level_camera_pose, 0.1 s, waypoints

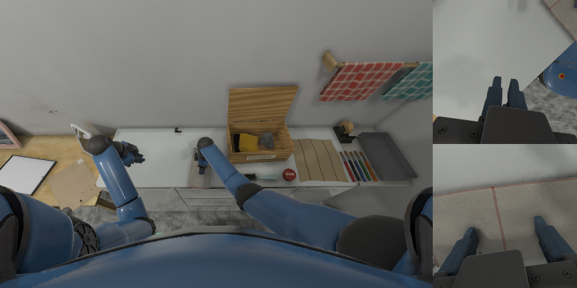R -82 866 401, -14 99 0, 2 0 100, 88. L -357 693 353, 18 95 26, 55 12 -82, 13. Base. Head 0 58. Camera 882, 0 85 53, 100 0 0
R480716350486599500502500600088 L411673338518595526555512418013 B500500500 E500500

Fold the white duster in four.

R480713349487599503502497600088 B500499500 E502500
